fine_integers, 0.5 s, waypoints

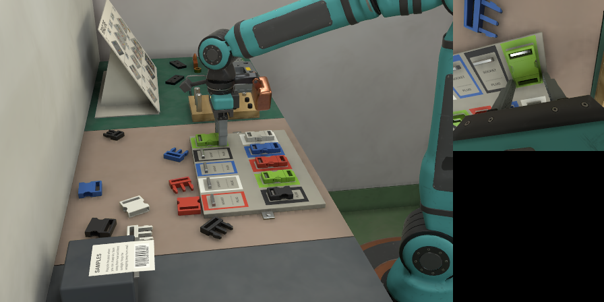R 504 -312 28, 0 0 -100, -8 -100 0, 57. Camera 756 857 614, -20 -86 -47, -97 23 -1
50388,-31173,2825,-31364,1216,13,5731

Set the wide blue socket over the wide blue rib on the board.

54566,-29114,5688,-31389,1094,-950,6063
